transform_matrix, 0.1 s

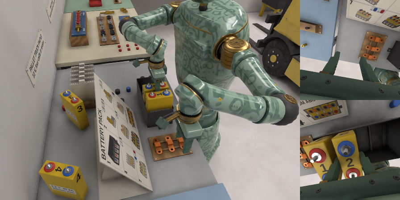R 372 111 154, -1 1 -100, -17 -98 -1, 46. L 439 462 217, 1 0 -100, -17 -98 0, 51. Base. Camera 700 792 772, -30 -67 -68, -92 40 1
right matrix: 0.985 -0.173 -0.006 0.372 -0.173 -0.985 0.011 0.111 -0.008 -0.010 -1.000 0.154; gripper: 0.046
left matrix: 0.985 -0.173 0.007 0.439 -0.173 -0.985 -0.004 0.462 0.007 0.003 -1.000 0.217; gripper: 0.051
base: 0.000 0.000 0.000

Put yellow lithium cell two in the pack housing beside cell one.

right matrix: 0.985 -0.172 -0.006 0.371 -0.172 -0.985 0.008 0.110 -0.007 -0.006 -1.000 0.155; gripper: 0.035
